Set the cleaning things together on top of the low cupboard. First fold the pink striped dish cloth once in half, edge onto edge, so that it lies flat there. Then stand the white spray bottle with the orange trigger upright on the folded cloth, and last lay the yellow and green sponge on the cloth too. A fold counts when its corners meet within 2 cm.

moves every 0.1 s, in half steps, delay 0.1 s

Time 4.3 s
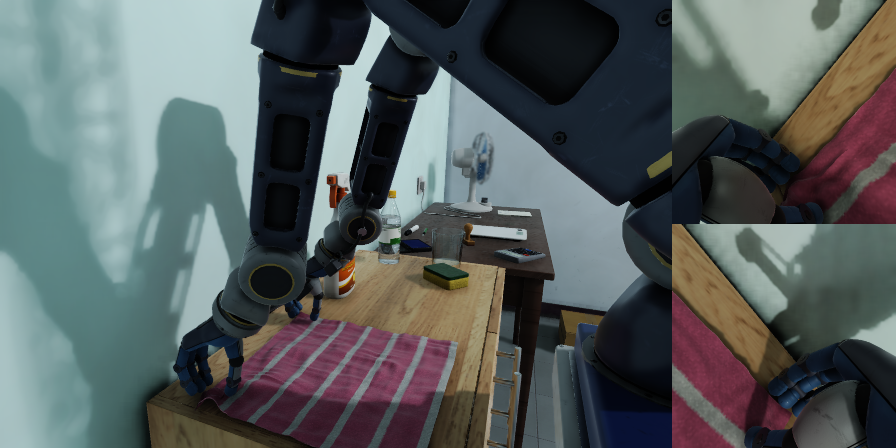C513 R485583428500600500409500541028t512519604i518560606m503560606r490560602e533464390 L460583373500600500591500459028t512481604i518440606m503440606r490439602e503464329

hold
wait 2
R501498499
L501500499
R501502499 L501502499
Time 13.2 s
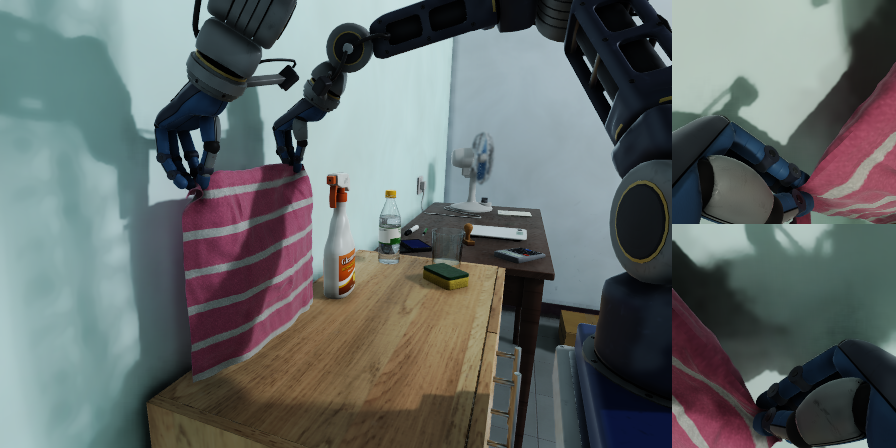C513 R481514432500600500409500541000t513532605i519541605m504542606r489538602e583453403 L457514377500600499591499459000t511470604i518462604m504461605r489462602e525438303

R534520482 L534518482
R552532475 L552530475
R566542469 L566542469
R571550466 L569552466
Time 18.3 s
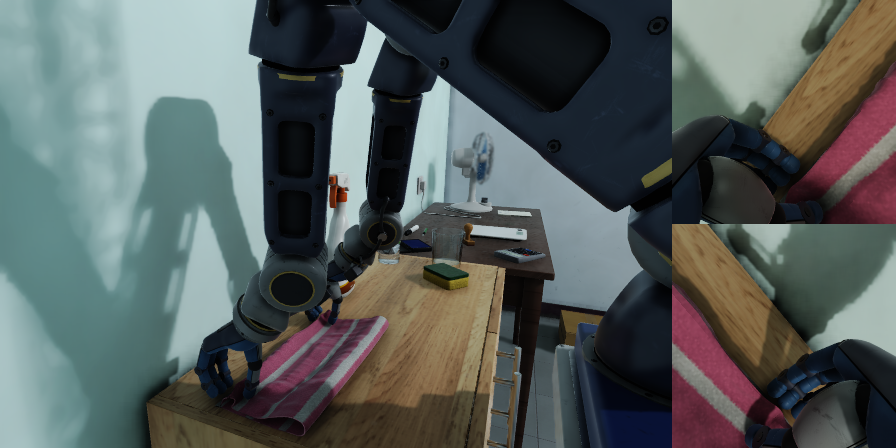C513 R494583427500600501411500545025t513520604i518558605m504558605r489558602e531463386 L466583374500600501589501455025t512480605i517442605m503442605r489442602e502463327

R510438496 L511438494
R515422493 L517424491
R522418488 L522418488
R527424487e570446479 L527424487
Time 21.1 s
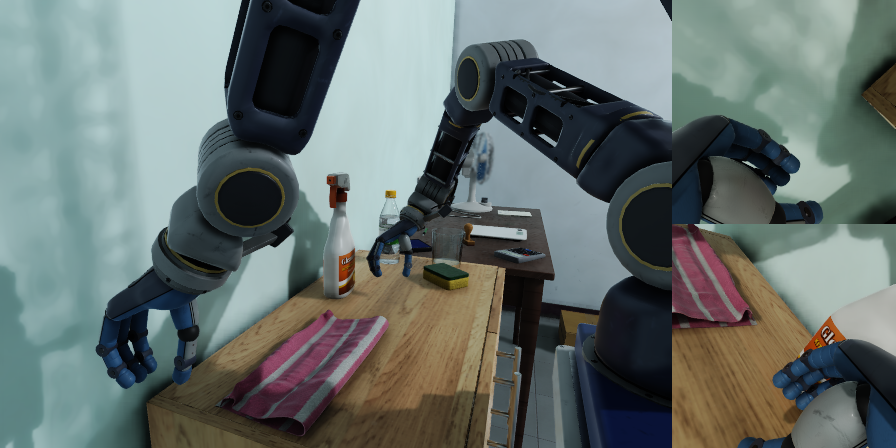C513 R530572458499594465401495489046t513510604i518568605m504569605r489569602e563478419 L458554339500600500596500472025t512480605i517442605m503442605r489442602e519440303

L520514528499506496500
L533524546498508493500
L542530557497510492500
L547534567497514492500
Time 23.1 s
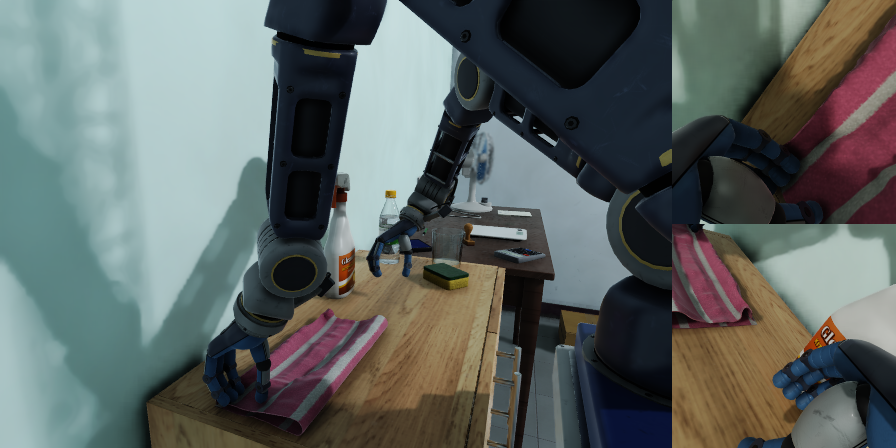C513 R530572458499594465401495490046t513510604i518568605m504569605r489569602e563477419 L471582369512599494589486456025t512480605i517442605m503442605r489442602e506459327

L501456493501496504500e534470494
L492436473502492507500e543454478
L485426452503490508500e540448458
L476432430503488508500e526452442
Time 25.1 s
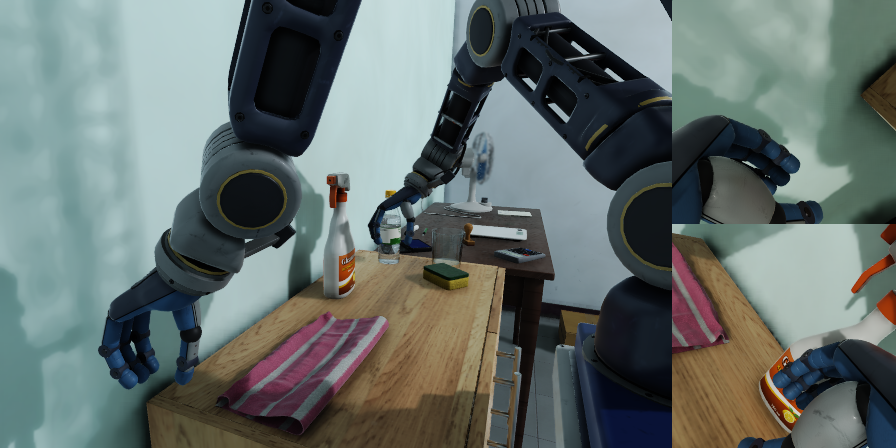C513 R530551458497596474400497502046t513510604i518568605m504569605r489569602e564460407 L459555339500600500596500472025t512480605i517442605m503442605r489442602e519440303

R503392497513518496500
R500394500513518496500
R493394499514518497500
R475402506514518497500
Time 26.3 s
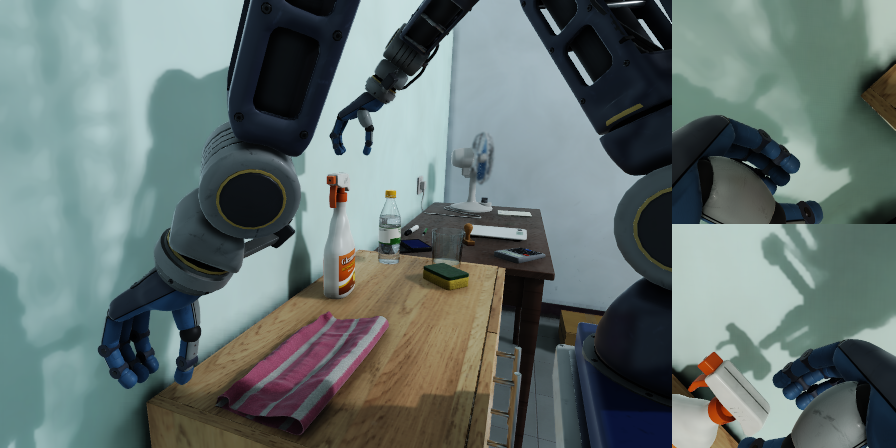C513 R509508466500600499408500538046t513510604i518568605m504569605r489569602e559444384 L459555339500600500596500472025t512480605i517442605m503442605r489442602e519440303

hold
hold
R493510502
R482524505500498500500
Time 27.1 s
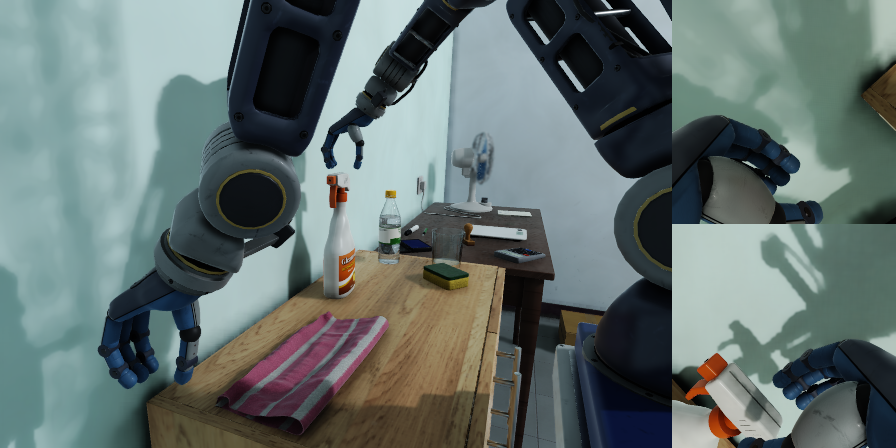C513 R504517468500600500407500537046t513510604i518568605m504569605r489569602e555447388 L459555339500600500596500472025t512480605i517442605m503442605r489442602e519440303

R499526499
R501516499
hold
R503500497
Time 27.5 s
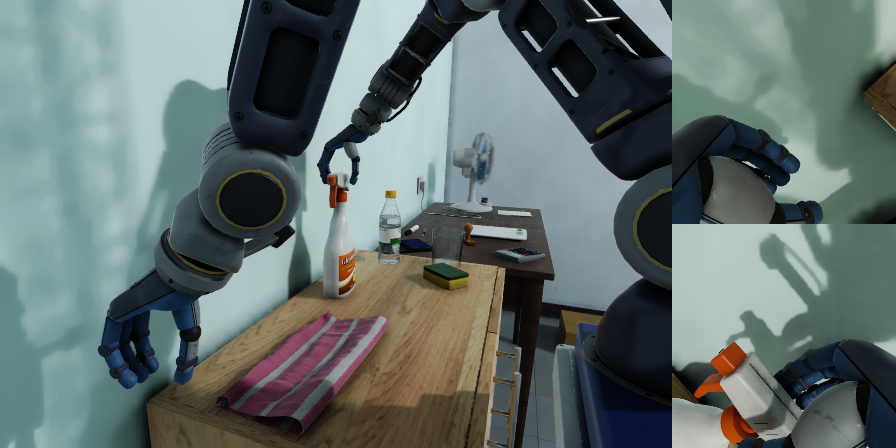C513 R502524468500600500407500537046t513510604i518568605m504569605r489569602e554449390 L459555339500600500596500472025t512480605i517442605m503442605r489442602e519440303

hold
R501498499
Rt500506500i500495500m500495500r500495500
hold
Ri500495500m500495500r500495500
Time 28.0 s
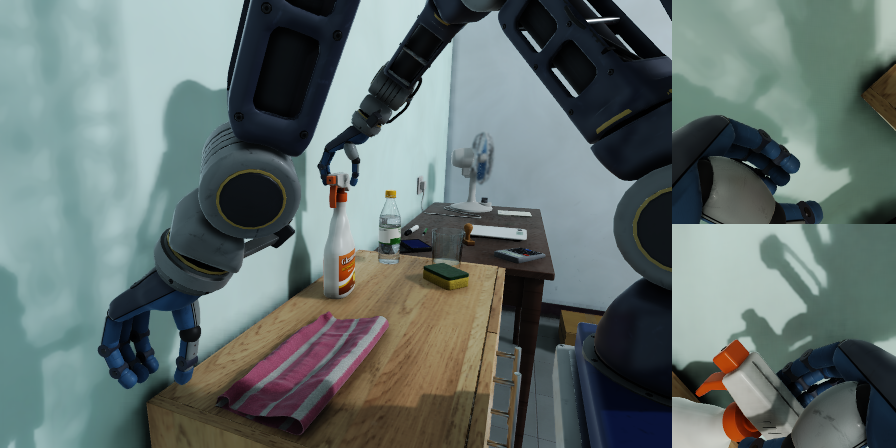C513 R502524468500600500407500537044t513511604i518568605m504568605r489568602e554449390 L459555339500600500596500472025t512480605i517442605m503442605r489442602e519440303

Rt500504500i500495500m500495500r500495500
Ri500495500m500495500r500495500
Rt500503500i500495500m500495500r500495500
Rt499503500i500495500m500495500r500495500
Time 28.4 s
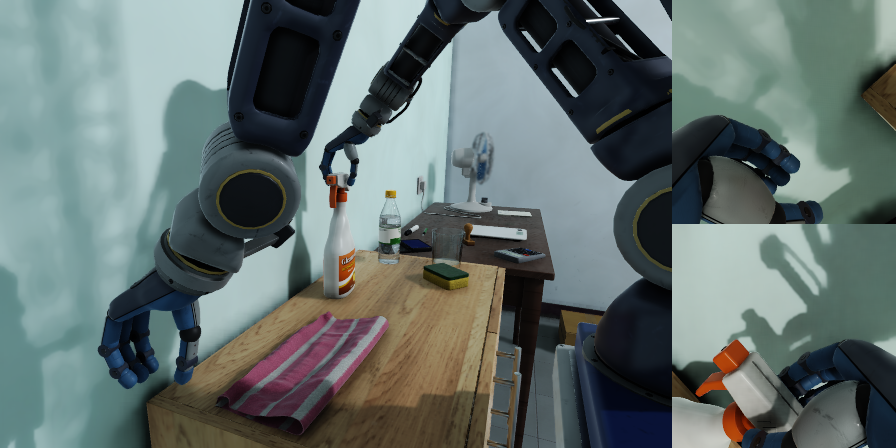C513 R502524468500600500407500537031t513517604i518561605m504561605r489561602e554449390 L459555339500600500596500472025t512480605i517442605m503442605r489442602e519440303

Rt499503500i500495500m500495500r500494500
Rt500503500i500495500m500495500r500494500
Rt500504500i500494500m500495500r500494500
Rt500499500i500498500m499500500r500499500
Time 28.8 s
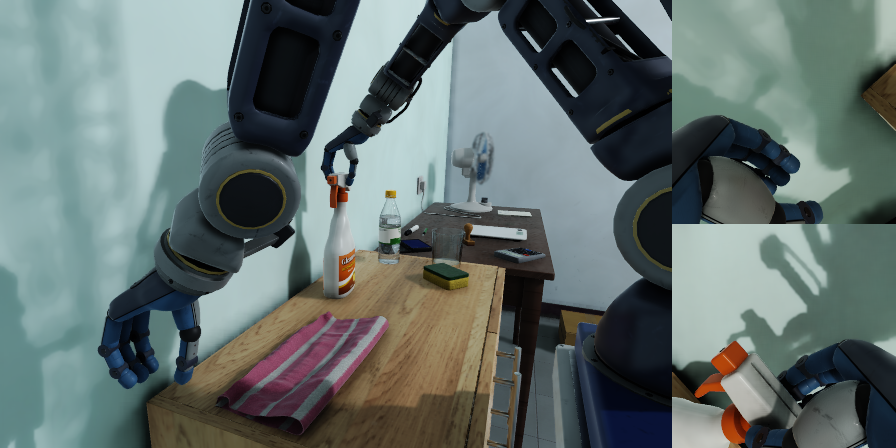C513 R502524468500600500407500537023t512520604i518555606m504555605r489555603e554449390 L459555339500600500596500472025t512480605i517442605m503442605r489442602e519440303

Rt501515496i500492497m500497498r500497499
Rt503531488i499485493m500493496r501495498
Rt505539480i499479490m501489495r501493498
Rt505537481
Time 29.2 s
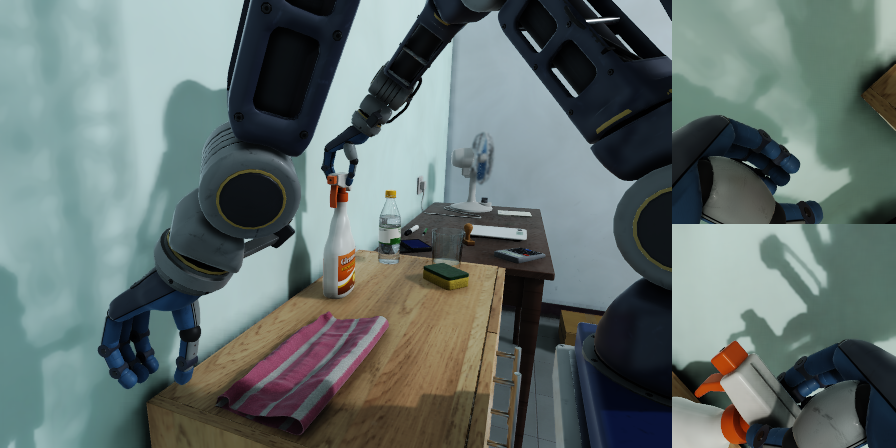C513 R502524468500600500407500537019t513522604i518553605m503554604r489553602e554449390 L459555339500600500596500472025t512480605i517442605m503442605r489442602e519440303

Rt504537481i500477490m501488496
Ri501476489
Rm500488495r500494498
hold
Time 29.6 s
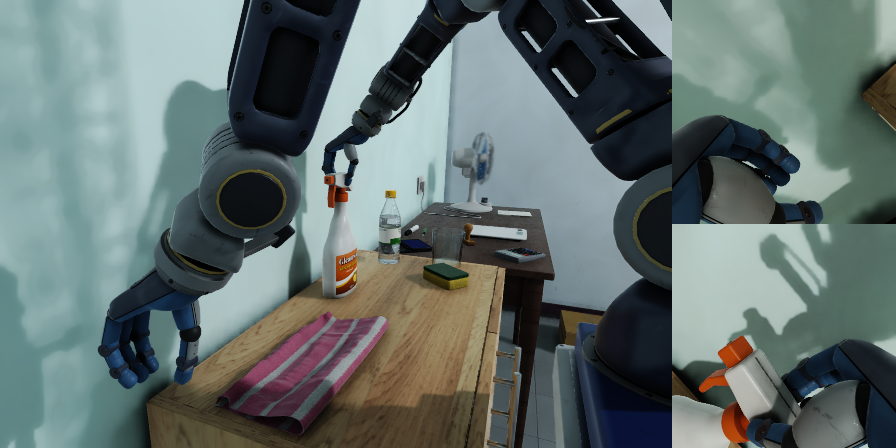C513 R503524468500600500407500537018t514523604i516554605m504553605r490552602e554449390 L459555339500600500596500472025t512480605i517442605m503442605r489442602e519440303

hold
hold
hold
hold
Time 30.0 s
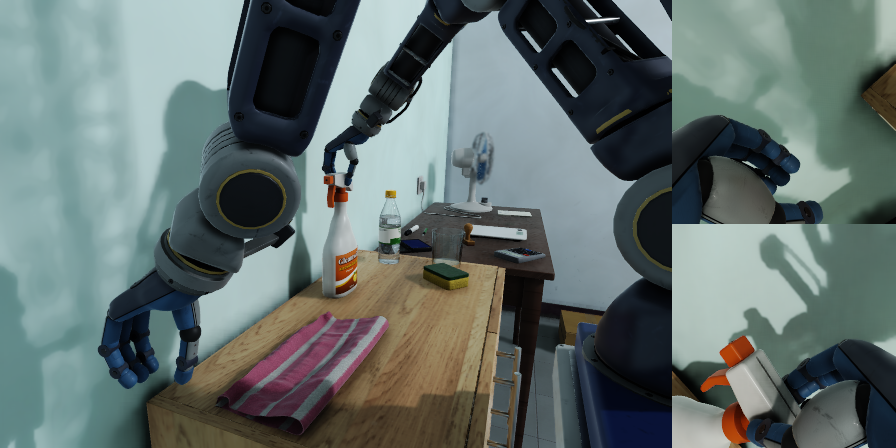C513 R502524468500600500407500537017t514523604i515554605m503553605r489551602e554449390 L459555339500600500596500472025t512480605i517442605m503442605r489442602e519440303

hold
Rt501537481i502475489m501489495
hold
R501496499
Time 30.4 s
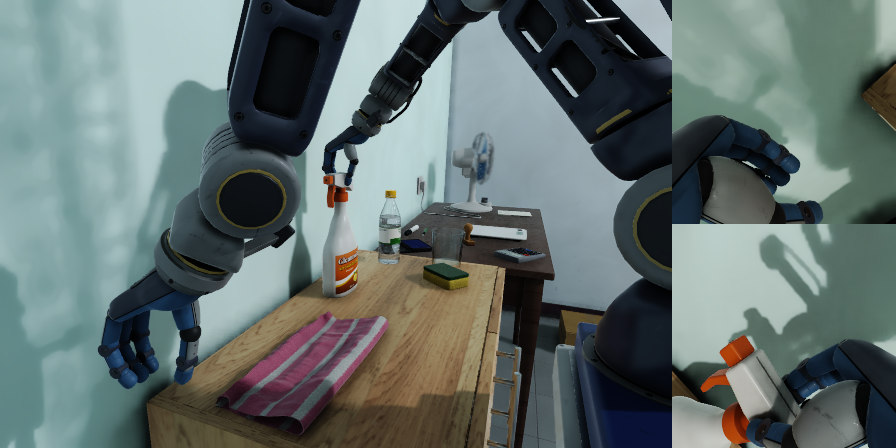C513 R503524468500600500407500537017t514523604i515554605m503553605r489551602e554449390 L459555339500600500596500472025t512480605i517442605m503442605r489442602e519440303

R501486499
R501470496e496496487
R498446484
R495432470t500537481r501494498
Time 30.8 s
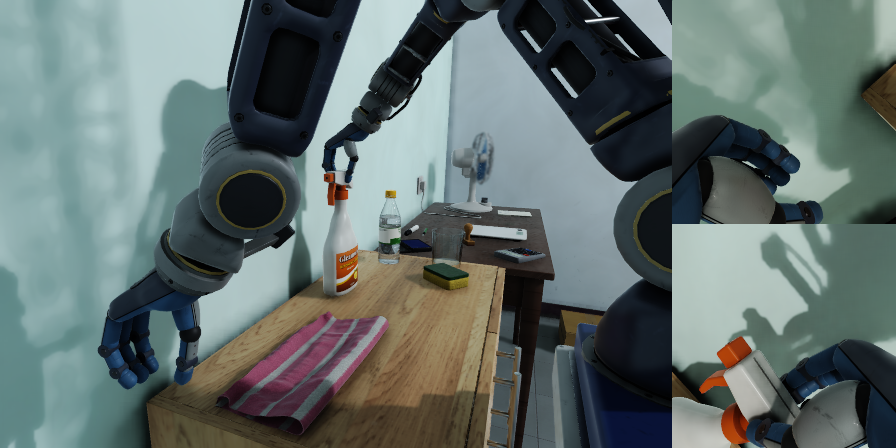C513 R502522467501600500407501537018t514523604i516554605m503553605r489551602e553449389 L459555339500600500596500472025t512480605i517442605m503442605r489442602e519440303

R492438442
R486458414
R483476400
R482488397
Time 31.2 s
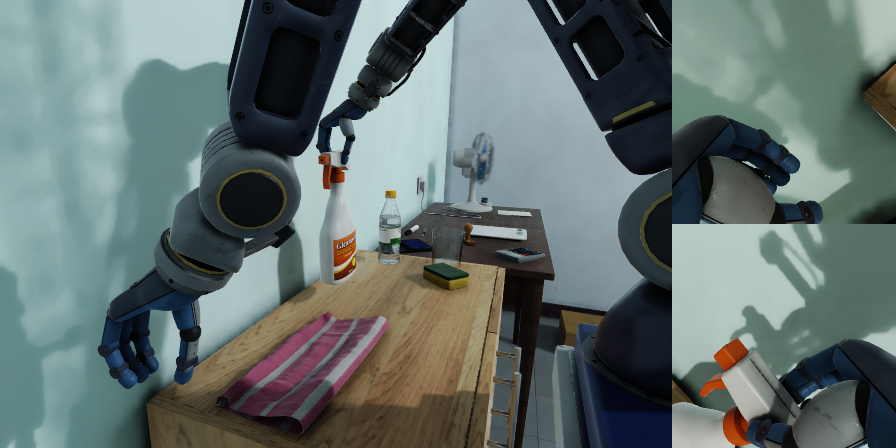C513 R500512453500600501407500537018t514523604i516553605m503553605r489551602e556442377 L459555339500600500596500472025t512480605i517442605m503442605r489442602e519440303

R480492397
R480492397
R482492397
R484492398t499537481i500476489r501493497
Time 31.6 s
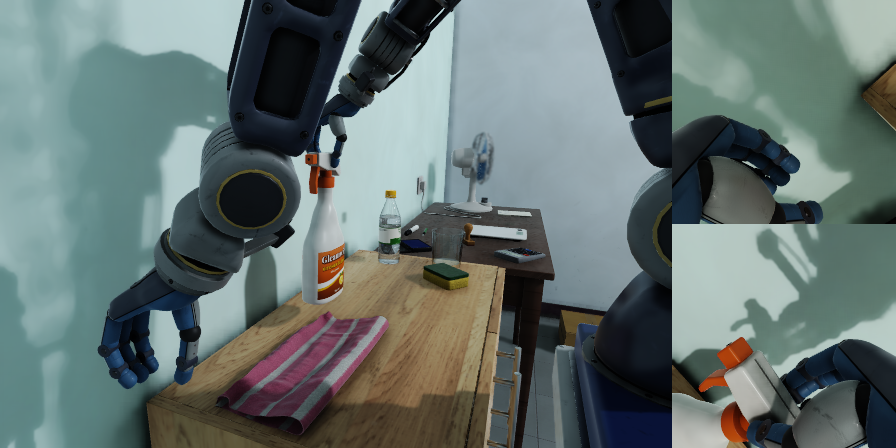C513 R495512430500600500407500537018t514523604i516553605m503553605r489552603e563435363 L459555339500600500596500472025t512480605i517442605m503442605r489442602e519440303

R482492397
R482492397
R481492399i497479491
R481492399
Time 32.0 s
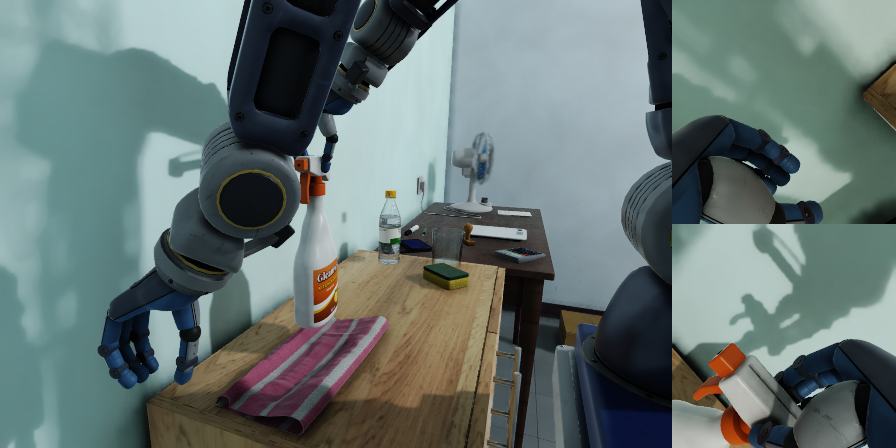C513 R491512407500600501407500537018t511522604i520552605m504553605r489553603e570431352 L459555339500600500596500472025t512480605i517442605m503442605r489442602e519440303

R483498400t503539480i495483492m500489495
R483506406i492489495m500491496
R489524428
R492538453t507540480i496484493
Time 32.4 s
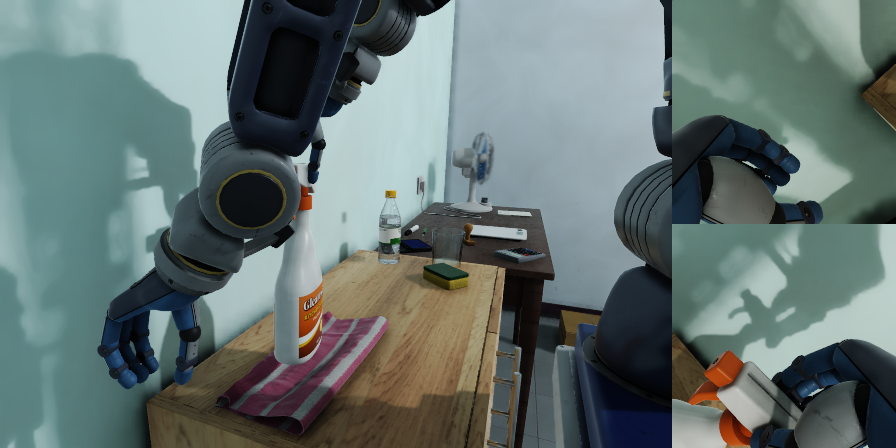C513 R486514386500600501407500536018t509521604i519551605m504553605r489554603e576430347 L459555339500600500596500472025t512480605i517442605m503442605r489442602e519440303

R497538477i498480491m500489495
R500526492
R503514497i501478489
R503506500
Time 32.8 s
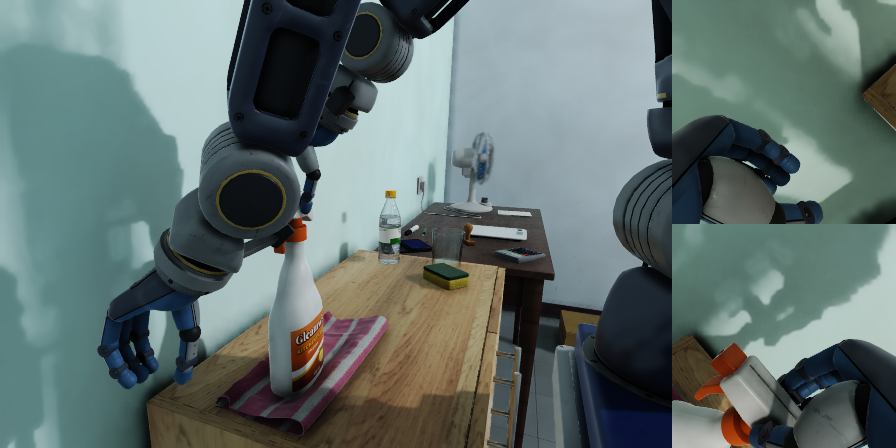C513 R486523381500600500407500537018t511522604i517552605m503553605r489553603e573430347 L459555339500600500596500472025t512480605i517442605m503442605r489442602e519440303

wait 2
R501496499
hold
R501502499t503530488i501483493m501492497r501494498
Rt501511497i501494498m500497499r500498499
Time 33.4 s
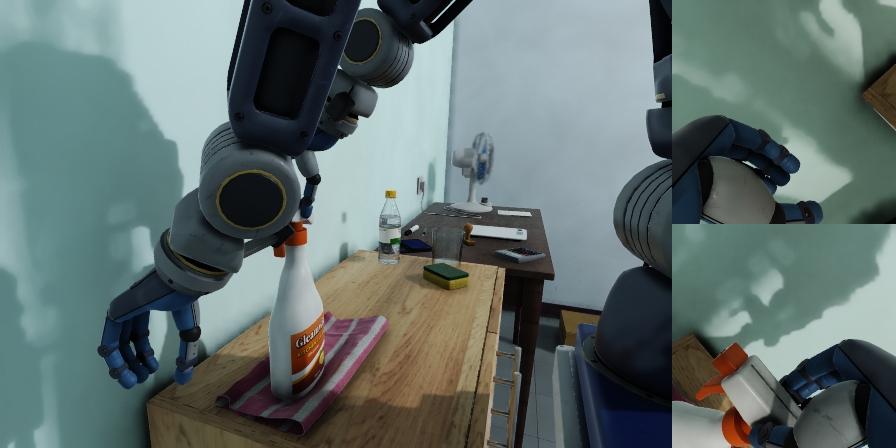C513 R486524382500600500407500537018t511522604i515552605m503553605r489553603e572430347 L459555339500600500596500472025t512480605i517442605m503442605r489442602e519440303

R504504499t500499500i500501500m500501500r500501500
Rt500497500i500503500m500503500r500503500
Rt500496500i499505500m500505500r500505500
Rt501486500i500517500m500516500r501515500
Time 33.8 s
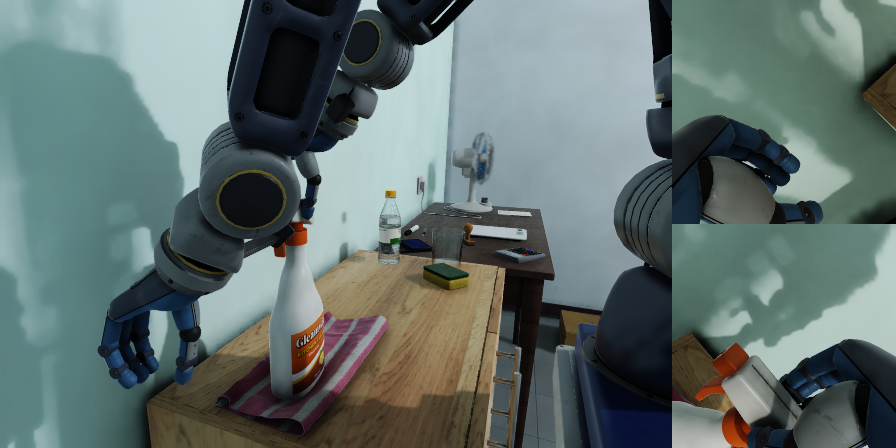C513 R486524382500600500407500537022t511519604i516554605m503554605r489554603e571431347 L459555339500600500596500472025t512480605i517442605m503442605r489442602e519440303

R501496499t502476500i501527500m500524500r501522500
R501476499t501477500i502526500m501521501r501524499
R503456500m501517500r500518499
R513438510t501495499
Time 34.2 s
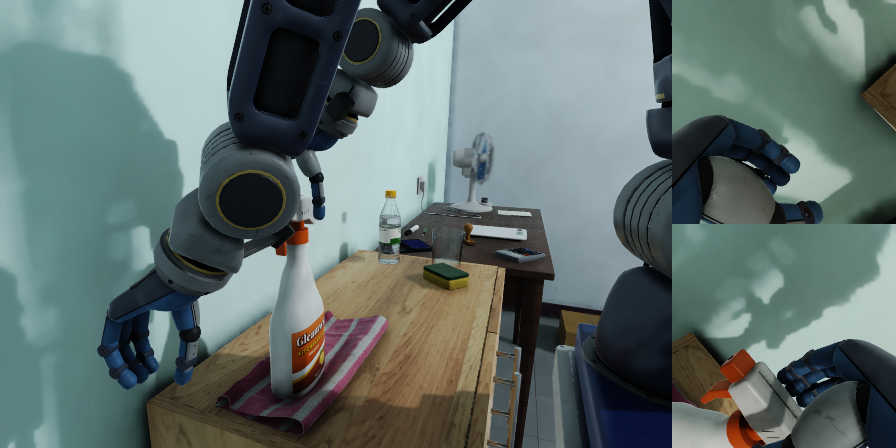C513 R486523382500600500407500537068t512498605i516580606m503577606r489576603e572430347 L459555339500600500596500472025t512480605i517442605m503442605r489442602e519440303

R523432525500496500500i501500500
R542462546500490500500
R558498564500486500500
R565512574500484500500
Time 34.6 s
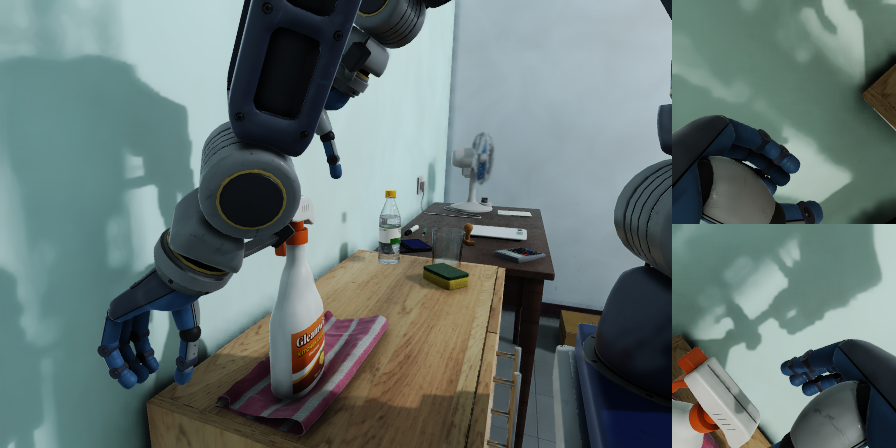C513 R491511387500600500406500533080t513493604i518585605m504586606r489586602e580429346 L459555339500600500596500472025t512480605i517442605m503442605r489442602e519440303

R568516577500482500500
R567516578500482500500
R567516578500482500500
R568516577500482500500
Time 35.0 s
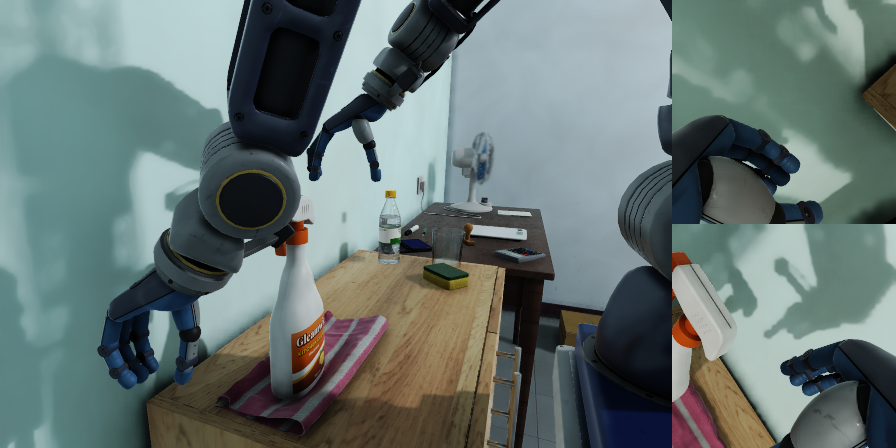C513 R505515404500600500402500521080t513493604i518585605m504586606r489586602e579430349 L459555339500600500596500472025t512480605i517442605m503442605r489442602e519440303

R568516577503482500500
R566518575503482500500
R566522575500482500500e449518556
R565528574500482500500
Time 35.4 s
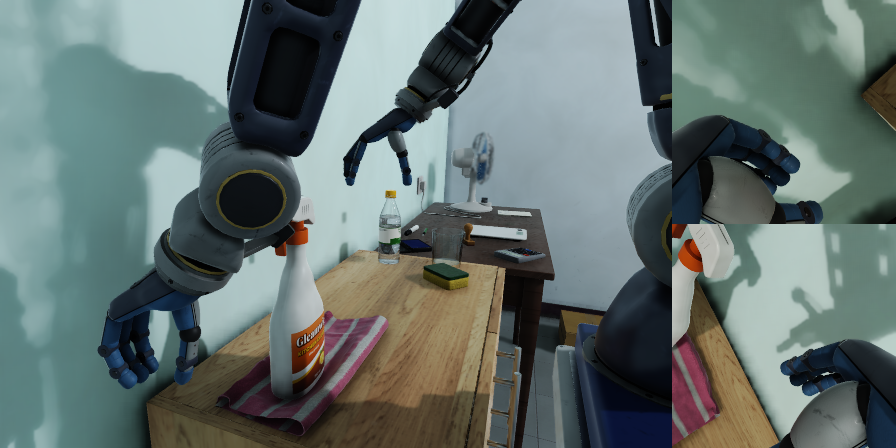C513 R520519422500600500400500508080t513493604i518585605m504586606r489586602e572432357 L459555339500600500596500472025t512480605i517442605m503442605r489442602e519440303

R564532572501484499500
R564540572501484499500
R561544570500482500500
R559548565500482500500
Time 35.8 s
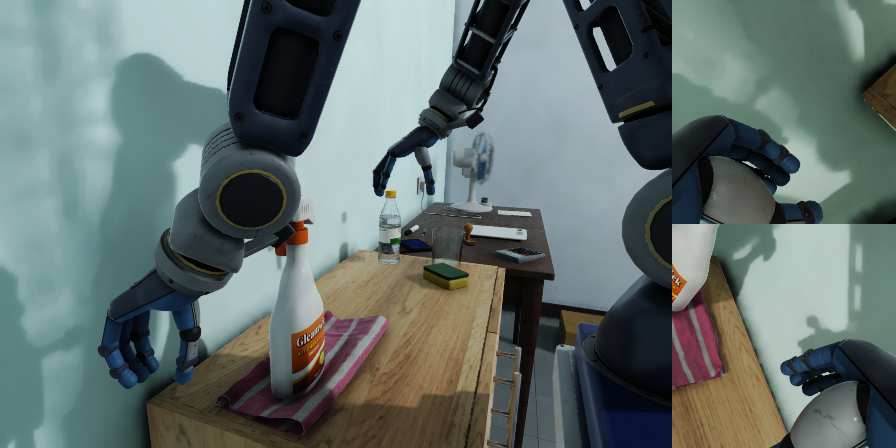C513 R534527438500600500400500495080t513493604i518585605m504586606r489586602e562438374 L459555339500600500596500472025t512480605i517442605m503442605r489442602e519440303

R559552565500484500500
R556554565500484500500
R556554565500484500500e502564585
R558552564500484500500e507568582
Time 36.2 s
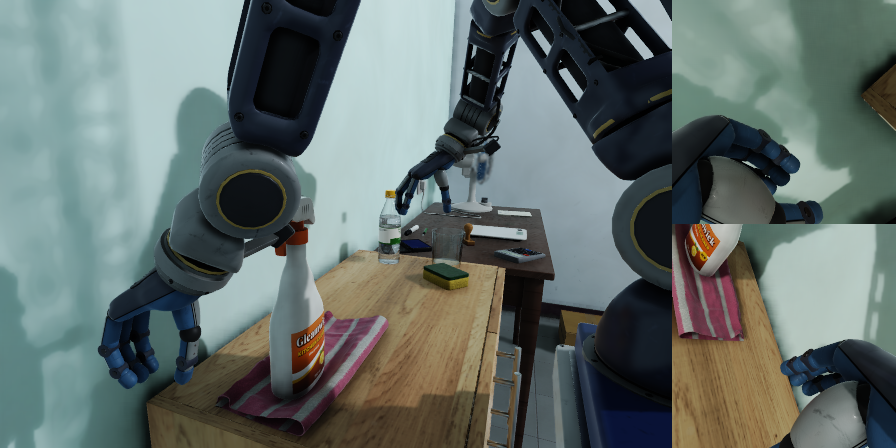C513 R546538454500600500402500481080t513493604i518585605m504586606r489586602e560450394 L459555339500600500596500472025t512480605i517442605m503442605r489442602e519440303

R559552565501482501500e517570577
R559552565503482500500
R558552564501484499500
R555550564500484500500
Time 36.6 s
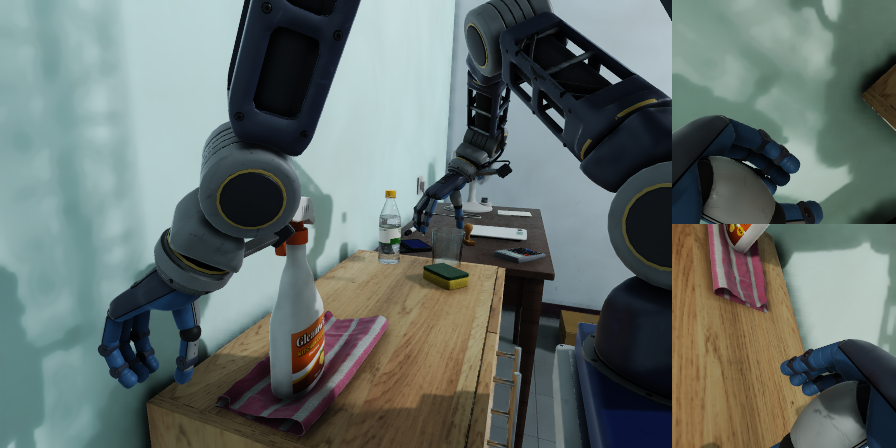C513 R559550469500600500405500468080t513493604i518585605m504586606r489586602e564466412 L459555339500600500596500472025t512480605i517442605m503442605r489442602e519440303

R553548560500484500500
R543540547500488500500
R529526533501492501500
R517512517
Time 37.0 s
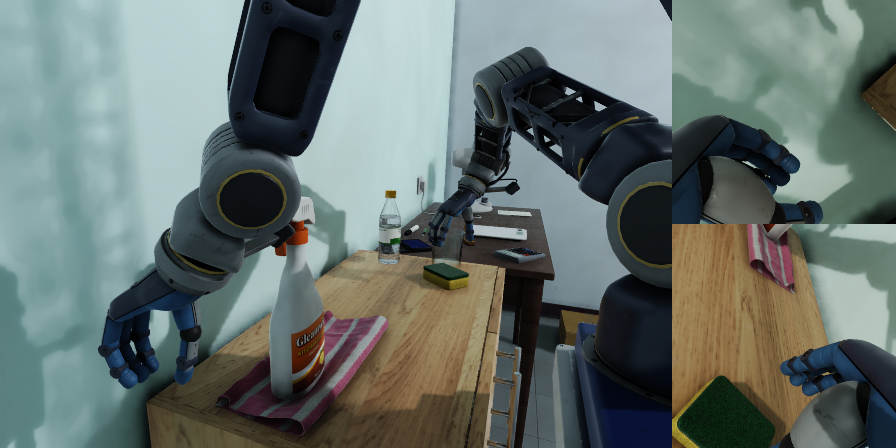C513 R570561482500600499409500458080t513493604i518585605m504586606r489586602e573484424 L459555339500600500596500472025t512480605i517442605m503442605r489442602e519440303

hold
hold
hold
hold
hold
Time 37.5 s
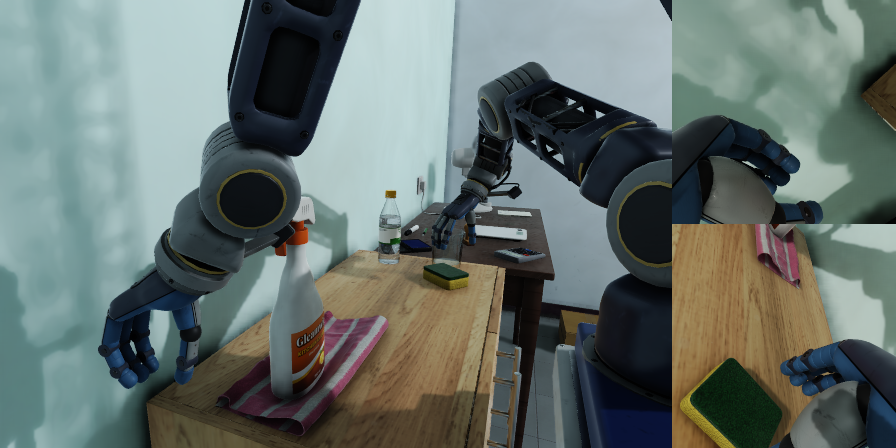C513 R572563484500600500410499456080t513493604i518585605m504586606r489586602e575487426 L459555339500600500596500472025t512480605i517442605m503442605r489442602e519440303

R500496500
hold
hold
hold
R493512493500498500500
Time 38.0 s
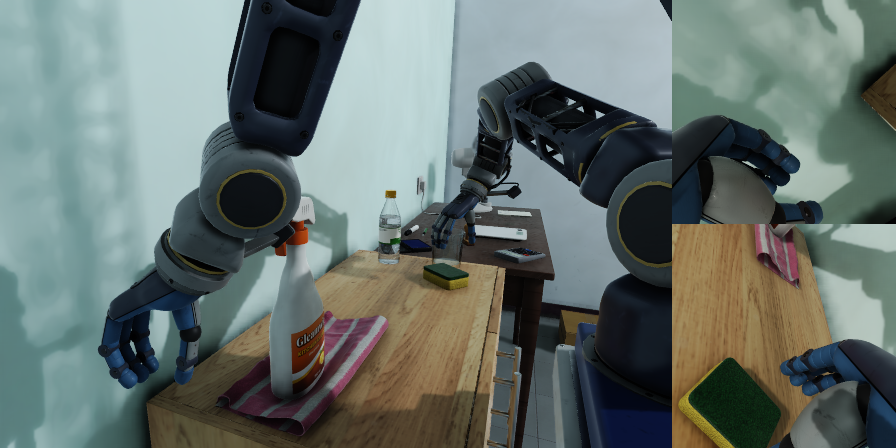C513 R572563484500600500410500456080t513493604i518585605m504586606r489586602e575487426 L459555339500600500596500472025t512480605i517442605m503442605r489442602e519440303

R484528490
R477546489500498497500e476520505
R476558488e475528506
R481560490500498500500e485532507
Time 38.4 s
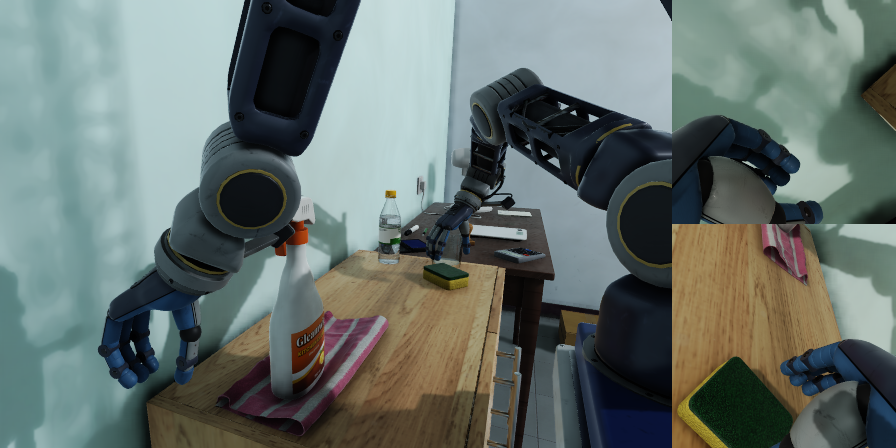C513 R568571482501600500411500455080t513493604i518585605m504586606r489586602e572489426 L459555339500600500596500472025t512480605i517442605m503442605r489442602e519440303

R494554494
R499538499
R501520499
R501508499
